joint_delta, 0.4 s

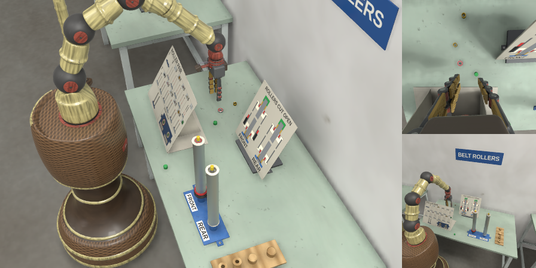R joints -24 22 30 84 -1 43 -4, 585 247 159, 1 -1 -100, 48 -88 1, 48. Torso joints 167. Base. Camera 805 -1279 1539, -13 67 -73, 99 16 -3

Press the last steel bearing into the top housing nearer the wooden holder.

R458592512439504453539500 B500500500
